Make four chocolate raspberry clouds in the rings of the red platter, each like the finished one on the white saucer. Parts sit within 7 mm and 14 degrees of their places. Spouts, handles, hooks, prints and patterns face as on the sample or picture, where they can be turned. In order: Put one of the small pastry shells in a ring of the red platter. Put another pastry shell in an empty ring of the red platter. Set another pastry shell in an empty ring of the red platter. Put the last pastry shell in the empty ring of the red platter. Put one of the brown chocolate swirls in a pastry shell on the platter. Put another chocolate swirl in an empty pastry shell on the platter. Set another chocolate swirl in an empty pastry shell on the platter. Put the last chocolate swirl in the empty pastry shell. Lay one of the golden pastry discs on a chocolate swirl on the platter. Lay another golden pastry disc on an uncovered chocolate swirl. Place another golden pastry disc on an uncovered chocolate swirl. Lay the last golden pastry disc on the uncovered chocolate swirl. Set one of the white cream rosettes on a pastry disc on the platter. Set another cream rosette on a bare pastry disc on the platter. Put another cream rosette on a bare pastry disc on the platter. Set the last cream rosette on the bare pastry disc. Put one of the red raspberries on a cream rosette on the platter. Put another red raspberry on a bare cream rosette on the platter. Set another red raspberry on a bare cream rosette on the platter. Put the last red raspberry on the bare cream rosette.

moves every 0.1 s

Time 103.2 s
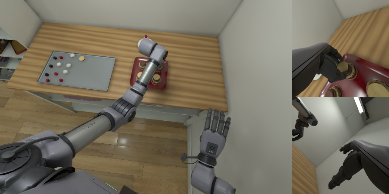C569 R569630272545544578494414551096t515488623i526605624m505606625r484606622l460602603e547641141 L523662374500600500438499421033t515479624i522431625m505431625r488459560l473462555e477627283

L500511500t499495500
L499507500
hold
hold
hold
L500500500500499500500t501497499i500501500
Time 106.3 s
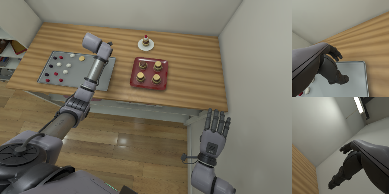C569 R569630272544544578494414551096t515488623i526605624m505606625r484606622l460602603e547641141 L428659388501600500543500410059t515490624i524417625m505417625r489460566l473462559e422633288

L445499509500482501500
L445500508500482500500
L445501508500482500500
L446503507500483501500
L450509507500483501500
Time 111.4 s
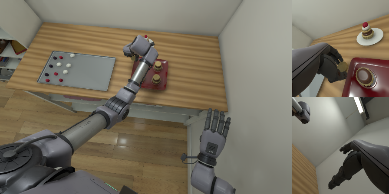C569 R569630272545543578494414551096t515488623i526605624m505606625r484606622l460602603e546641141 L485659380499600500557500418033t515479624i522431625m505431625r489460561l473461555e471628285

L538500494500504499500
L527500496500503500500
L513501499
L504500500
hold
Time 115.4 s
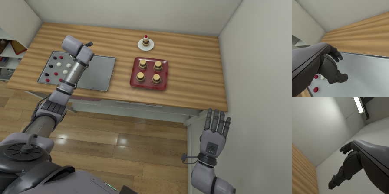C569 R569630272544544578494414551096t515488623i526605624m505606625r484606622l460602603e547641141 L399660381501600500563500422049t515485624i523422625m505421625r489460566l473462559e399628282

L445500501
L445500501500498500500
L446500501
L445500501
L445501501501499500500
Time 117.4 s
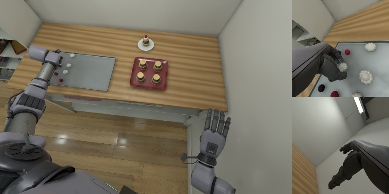C569 R569630272545544578494414551096t515488623i526605624m505606625r484606622l460602603e546641141 L349676382500600500566500425034t515478625i523429626m505428625r489460566l473462560e385615284

L500505500500499500500t500495500i499506500m500505500
L500502500t500494500i499506500m500505500
Lt500495500i499506500m500505500
L500501500t500499500i500501500m500505500
Lm500505500
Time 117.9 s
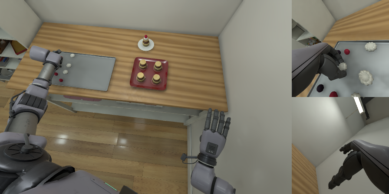C569 R569630272545544578494414551096t515488623i526605624m505606625r484606622l460602603e547641141 L349676382500600500567500426025t514475625i522434626m505436626r489460566l473462560e386616285

Lm500506500
Lt501492498i500505499m500501499l500500499
Lt501491498m500501499r500500497l500500498
Ll500500497
L500500500m500502499r500500497
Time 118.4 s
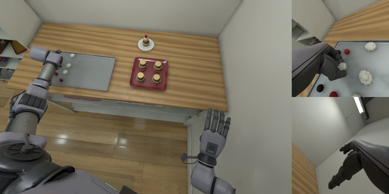C569 R569630272545544578494414551096t515488623i526605624m505606625r484606622l460602603e547641141 L349676382500600500567500426024t515474625i522435626m505436626r489460563l473462557e386616285

L500493500500501500500r500499498l500500498
L502483499500503500500
L508470498500506500500
L517463497500510500500t500493499i500505499r500500498l500499499
L532465494500513500500
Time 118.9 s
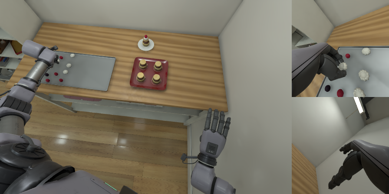C569 R569630272545544578494414551096t515488623i526605624m505606625r484606622l460602603e547641141 L354664381499600500559501419024t514474625i522435626m505436625r489459561l473462555e377609280

L544473491500514499500
L552482489499515499500
L555489489499515499500
L557494489500515499500
L555497489500515499500
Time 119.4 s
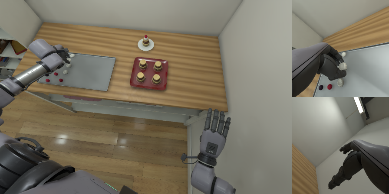C569 R569630272545543578494414551096t515488623i526605624m505606625r484606622l460602603e547641141 L381657375499600501536501407024t514474625i522435626m505436625r489459560l473461555e365594274

L555499489499515499500
L555500489499515499500
L556500489500515499500
L556500489500514500500
L555500489500514500500
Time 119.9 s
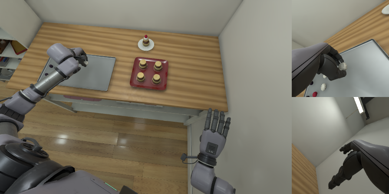C569 R569630272545544578494414551096t515488623i526605624m505606625r484606622l460602603e546641141 L410656369500600500510500401024t514474625i522435626m505436625r489459560l473461555e372609272

L555500489500514499500
L554500489500515500500
L555500489500515500500
L555500489500514500500
L554500490499514500500
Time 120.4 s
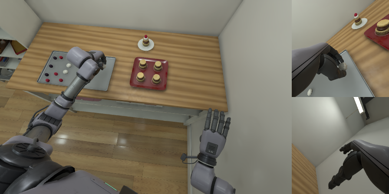C569 R569630272545543578494414551096t515488623i526605624m505606625r484606622l460602603e546641141 L438656363500600501484500401024t514474625i522435626m505436625r489459560l473461555e394632271

L554500490499514500500t502493499
L555500489500515499500
L555501488500515499500
L554501489500514500500
L555500489500514500500
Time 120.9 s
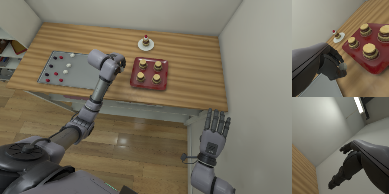C569 R569630272545543578494414551096t515488623i526605624m505606625r484606622l460602603e546641141 L467656357500600500459500409024t515474625i522435626m505436625r489459560l473461555e426645269

L554500489499514500500
L551500490499514500500
L547500491500512500500
L538500493501510500500
L527500494500507500500
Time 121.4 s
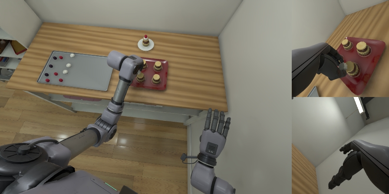C569 R569630272545543578494414551096t515488623i526605624m505606625r484606622l460602603e546641141 L491656352500600500440500420024t515474625i522435626m505436625r489459560l473461555e453645266

L513500497
L504500499500501500500
L500500500
hold
L500501500
L500506502500500499500
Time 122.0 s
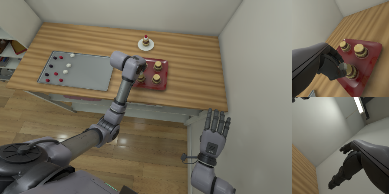C569 R569630272545544578494414551096t515488623i526605624m505606625r484606622l460602603e546641141 L493656352500600500438500421024t515474625i522435626m505436625r489459560l473461555e456645266

L500511503
L499513502
L499513500t500493498
L500510500
L500506500
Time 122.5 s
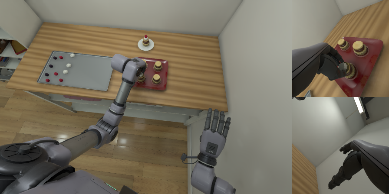C569 R569630272545544578494414551096t515488623i526605624m505606625r484606622l460602603e547641141 L493662352501600500438500421023t514474625i522435626m505436625r489459560l473461555e454646264

hold
hold
hold
Lt500497499i500503499m500501499
L500500500500499500500t500501500i500501500m500501500
L500500500500498500500i500499500m500499500
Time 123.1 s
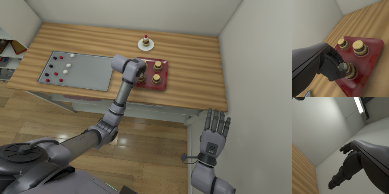C569 R569630272545544578494414551096t515488623i526605624m505606625r484606622l460602603e547641141 L493663353501600500439501421025t514476625i522435626m505436625r489459560l473461555e454646264

hold
L500499500500499500500t500501500i500498500m500498500
L500498500500498500500i500498500m500498500
L499491500500498500500t500505500i500495500m500495500
L496484500500497500500t501507500i501492500m500491500r500501503l500501502
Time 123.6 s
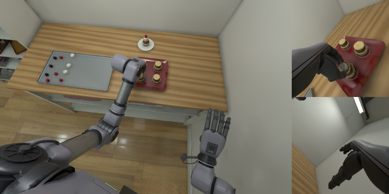C569 R569630272545544578494414551096t515488623i526605624m505606625r484606622l460602603e546641141 L493660353501600500442501419032t514478625i522430626m505432625r489459560l473461555e455646264

L482483503500491500500t501509500i501490500m500489500r500501504l500501503
L466487504499485500500i501492499m500491500r500500505l500501504
L455494504499482500500t500503500r500500503
L452498505500482500500r500500502
L451500505500481501500
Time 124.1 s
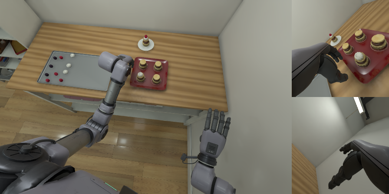C569 R569630272544544578494414551096t515488623i526605624m505606625r484606622l460602603e547641141 L473656355501600500466500406049t515486625i523421625m505421625r489460565l473462559e442647266

L452499505500481501500
L451500505500480501500
L451500505500481500500
L452501505500481500500
L452500505500481500500
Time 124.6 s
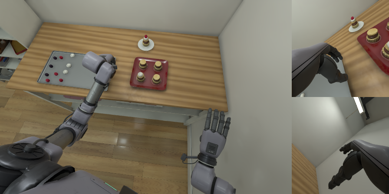C569 R569630272544544578494414551096t515488623i526605624m505606625r484606622l460602603e547641141 L448656358501600500501500400050t515486625i523421625m505421625r489460566l473462559e419644267

L451500505500480501500
L451500505500481501500
L451500505500481500500
L452500505500481500500
L453500505500481500500
